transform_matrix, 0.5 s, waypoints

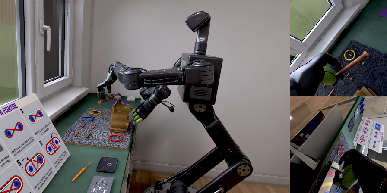R 328 74 83, 54 -44 -72, 36 89 -27, 11, tips 17 28 106, 18 66 108, 6 43 74, -10 40 66, -21 39 60. L 537 -108 138, -12 4 -99, -94 32 13, 9, tips 15 -35 124, 23 -59 125, 7 -58 125, -10 -43 56, -22 -42 51. Base. Camera 285 1239 515, 1 -97 -24, -99 -3 10
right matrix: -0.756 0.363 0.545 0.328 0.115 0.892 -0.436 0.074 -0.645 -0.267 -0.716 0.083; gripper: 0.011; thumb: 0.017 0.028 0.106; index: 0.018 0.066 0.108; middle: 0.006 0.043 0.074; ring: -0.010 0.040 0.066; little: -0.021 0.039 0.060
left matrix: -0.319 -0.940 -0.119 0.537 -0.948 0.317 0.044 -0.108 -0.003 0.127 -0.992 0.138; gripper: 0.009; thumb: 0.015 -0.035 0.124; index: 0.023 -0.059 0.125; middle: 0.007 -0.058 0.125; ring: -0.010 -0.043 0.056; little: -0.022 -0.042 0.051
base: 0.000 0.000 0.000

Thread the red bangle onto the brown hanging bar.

right matrix: -0.692 0.643 0.329 0.322 0.559 0.765 -0.320 0.125 -0.457 -0.038 -0.888 0.073; middle: 0.006 0.044 0.074
left matrix: -0.699 -0.715 0.009 0.535 -0.715 0.699 0.016 -0.081 -0.018 0.005 -1.000 0.241; gripper: 0.000; thumb: 0.015 -0.046 0.120; index: 0.022 -0.054 0.123; middle: 0.006 -0.052 0.122; ring: -0.010 -0.043 0.055; little: -0.021 -0.041 0.052
